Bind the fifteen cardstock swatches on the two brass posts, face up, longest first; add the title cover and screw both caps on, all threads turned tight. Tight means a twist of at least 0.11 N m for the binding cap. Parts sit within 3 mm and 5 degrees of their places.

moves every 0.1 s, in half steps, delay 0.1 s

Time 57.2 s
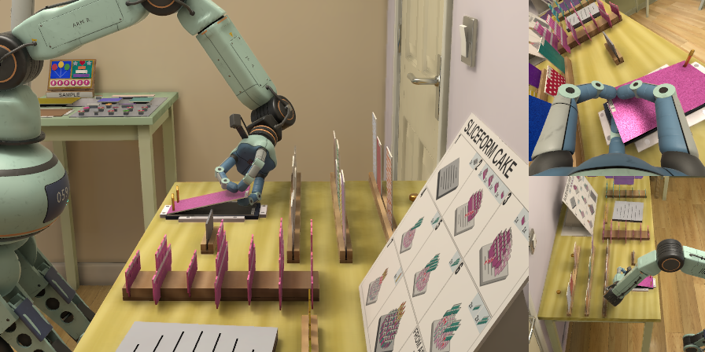C516 R484604591472540413446568549008t500491633i508504633m485509646e447510648

hold
R510500500
R520500499
R528500499
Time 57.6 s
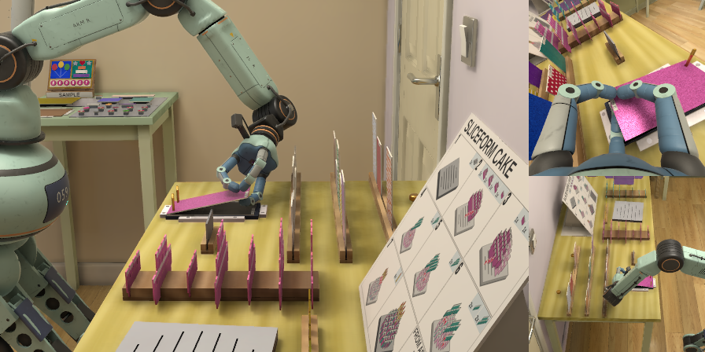C516 R485604591472540413446568549008t500491633i508504633m485509647e447511648

R530498499
R524490499500500492500
R518478503499498482500
R515466518501496472500
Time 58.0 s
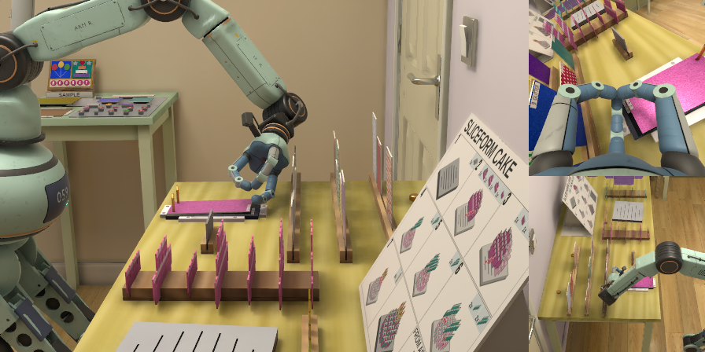C516 R491602591473542413449570549008t500491633i508504633m485509647e448513648

R515460532501496466500
R525458545501496464500
R536462553501496464500
R548460561501496462500
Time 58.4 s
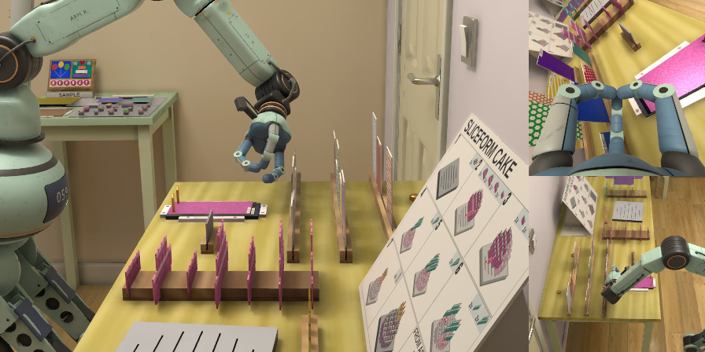C516 R496594598488547413467581548008t500491633i508504633m485509647e443503651

R556462562501496464500
R566460562501496464500
R574460560501496464500
R580458558501498462500
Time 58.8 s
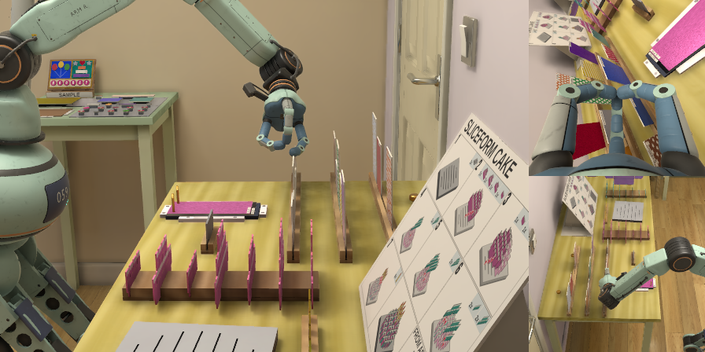C516 R510585612504549413489587548008t500491633i508504633m485509647e441498658

R580460554503498462500
R584462549503496464500
R585462545503496464500
R585466539503496462500
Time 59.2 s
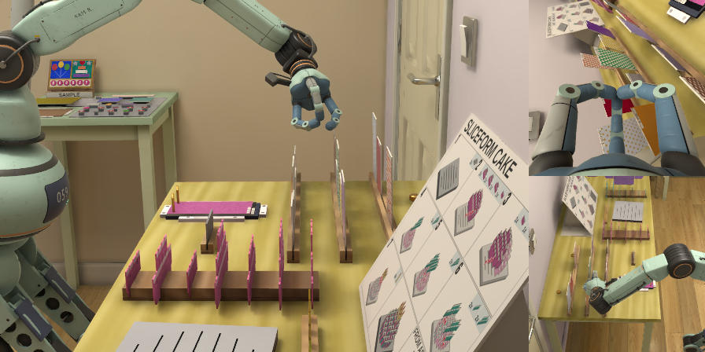C516 R528577624518548414512586550008t500491633i508504633m485509647e442501664

R583468535503496462500
R575476530503496462500
R569486524503498462500
R555504516503498462500
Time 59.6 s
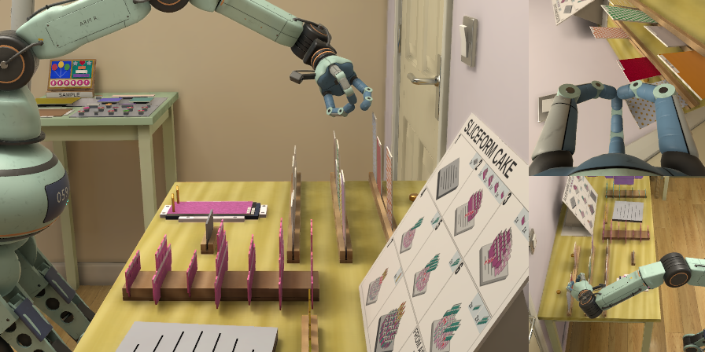C516 R546570631533543416535577553008t500491633i508504632m485509647e445509667

R540518511503496464500
R522516505501496478500
hold
R502500500
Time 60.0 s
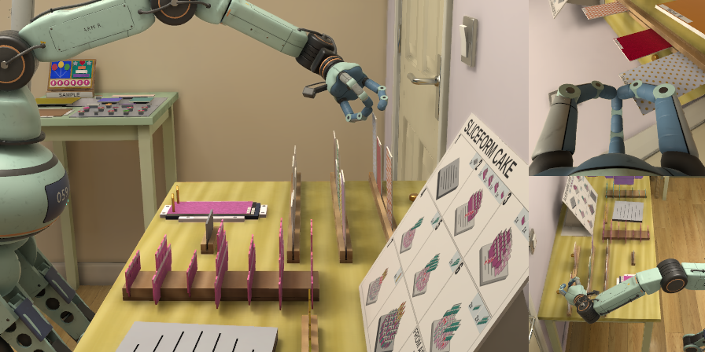C516 R553573634542537417549568555008t500491633i508504632m485509647e448516669

R500500500
R500502500
R500514500
R500526500
R502532500
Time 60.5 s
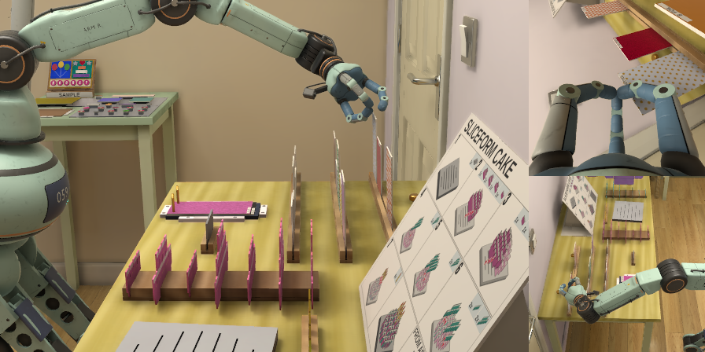C516 R553574634542537417549568555008t500491633i508504632m485509647e448517669

R502532500
R504528498
R504524498
R504512500
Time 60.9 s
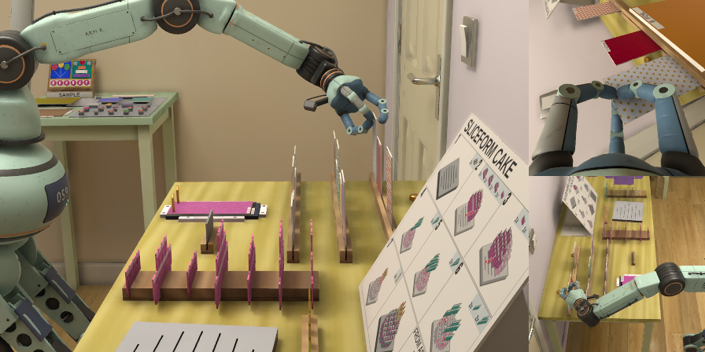C516 R554580634542537417549568555008t500491633i508504632m485509647e449522669

hold
hold
hold
hold
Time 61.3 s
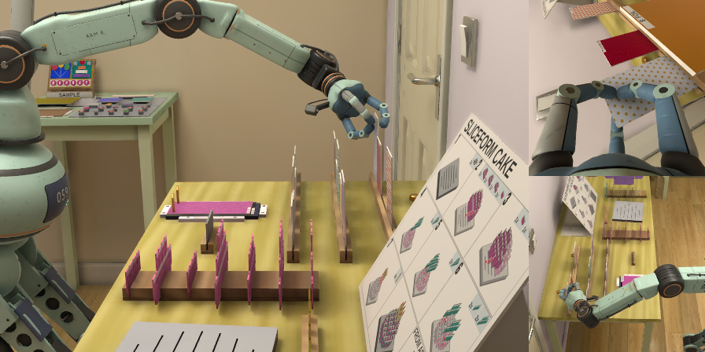C516 R554582634542537417549568555008t500491633i508504632m485509647e450523669

hold
Rm504498500
Rm509495495
Rm509495495
Rm509495495
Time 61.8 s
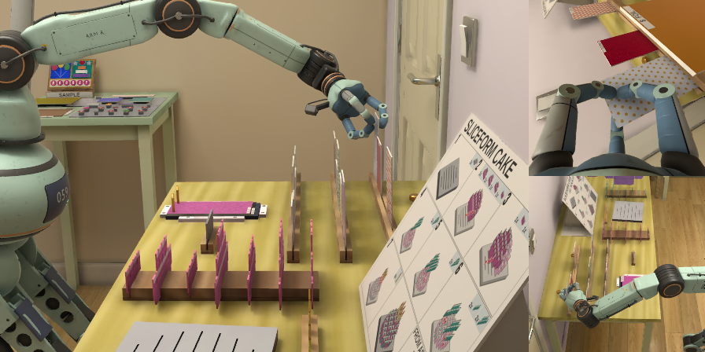C516 R554582634542537417549568555004t500491633i508504632m491506644e450523669

Rm508495496
Rm508495495
hold
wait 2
R500480500
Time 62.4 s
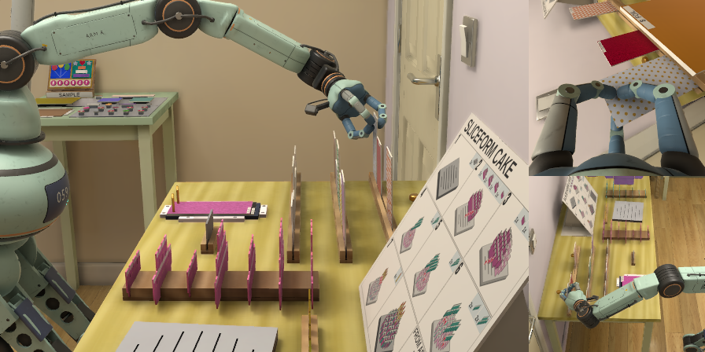C516 R554582634542537417549568555003t500490633i508504632m492504644e450523669

R500458500
R500440502500500504500
R502430506500502510500
R496416512500502514500
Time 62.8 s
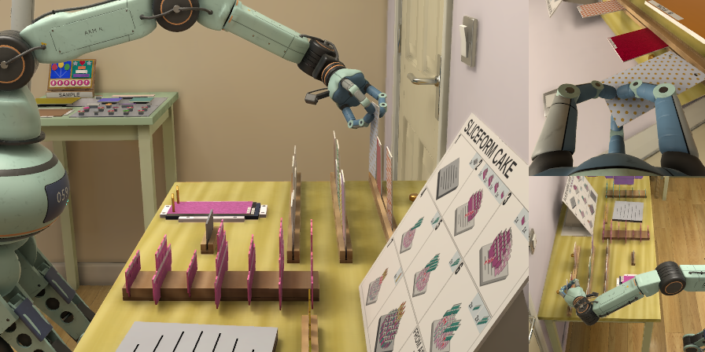C516 R554574634542537417548568555003t500490633i509504633m493504643e448519669

R485410518499504518500
R463412527499504520500
R445424532499506522500
R427442526499506524500
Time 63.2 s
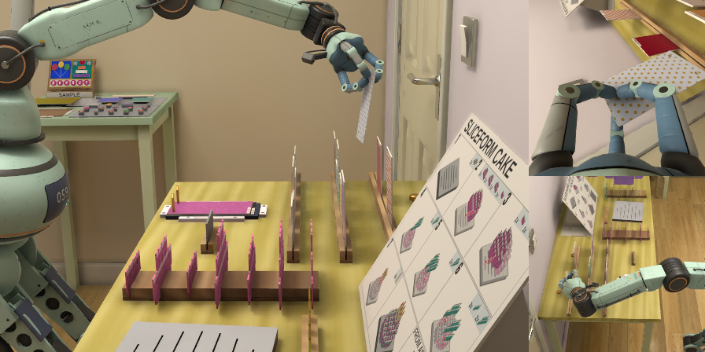C516 R550556638535542416540574554003t500490633i509503633m493504643e445511670

R412468517501506528500
R404492501501508532500
R407514485499506534500
R415534469501506536500
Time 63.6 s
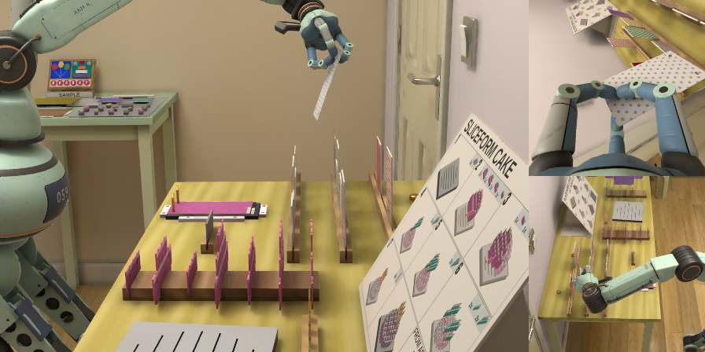C516 R532548641523547415526581552003t500490633i509503633m493504643e437495671

R423546454501506538500
R432554444501504538500
R440558440503504536500
R446562436503504534500
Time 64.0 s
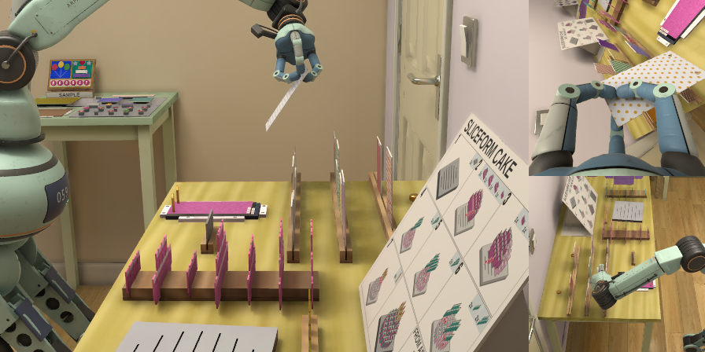C516 R515557632507551414505586552003t500490633i509503633m493504643e433488667

R452564433503502534500
R458566433503502534500
R462566433503502534500
R464568433503502534500
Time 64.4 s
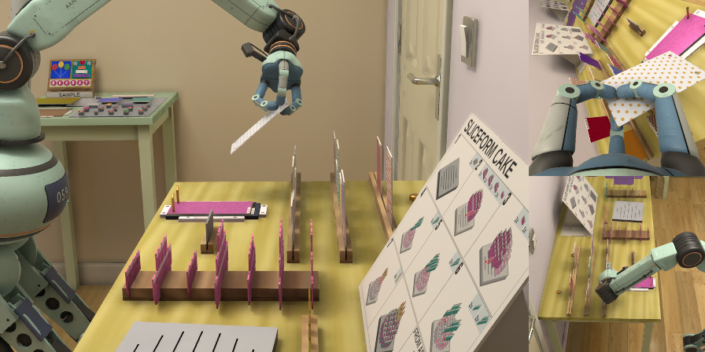C516 R504571618492553415484583553003t500490633i509503633m493504643e435490660

R466570433503502534500
R468570433501500534500
R468570437501500534500
R473566453503502530500
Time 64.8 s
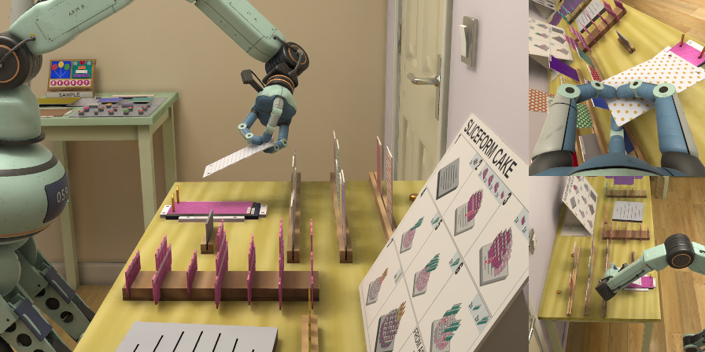C516 R495586603477550416463575555003t500490633i509503633m493504643e442499653

R477560465503502528500
R487532482501500516500
R494510494500500506500
R500500500
